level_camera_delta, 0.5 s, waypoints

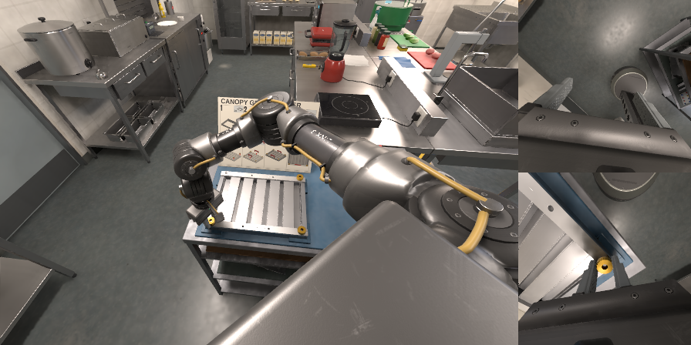R -166 637 349, 0 100 0, -57 0 -82, 26. L -600 374 -51, 0 100 0, 82 0 57, 110. Base. Head -35 48. Camera 700, 0 74 67, 100 0 0

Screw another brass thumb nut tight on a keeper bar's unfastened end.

R500500500500472500510 L500500500500500500500 B500500500
